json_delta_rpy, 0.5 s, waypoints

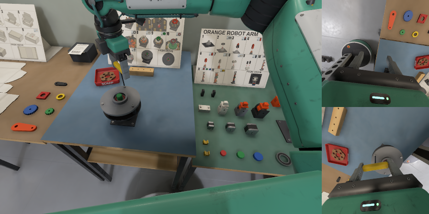R 561 74 190, 2 0 -100, -87 -50 -2, 71. L 400 398 236, 0 0 -100, 96 -27 0, 70. Base. Camera 130 -8 486, 63 -9 -77, -14 -99 0

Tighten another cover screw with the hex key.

{"right": {"position": {"x": 1.9, "y": 0.4, "z": -0.6}, "rotation": {"roll": -0.7, "pitch": 0.8, "yaw": 67.3}, "grip": 0.56}, "left": {"position": {"x": 0.2, "y": 0.3, "z": -0.7}, "rotation": {"roll": 0.3, "pitch": 0.0, "yaw": 0.0}}, "base": {"forward": 0.0, "left": 0.1, "turn_left": 0.0}}
